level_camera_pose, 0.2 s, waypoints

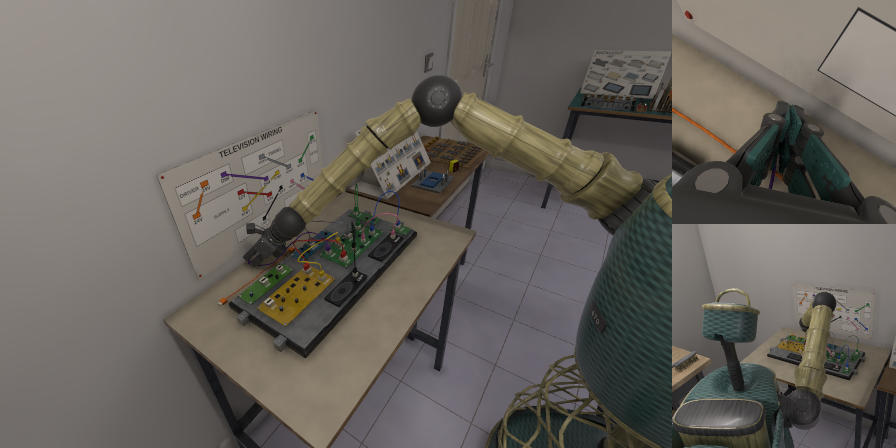R -313 676 844, -66 71 24, 35 0 94, 2. Base. Camera 718, -4 55 83, 100 7 0
R422669461434571524535500594002 B500500500

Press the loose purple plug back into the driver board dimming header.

R421669456433571519526500596000
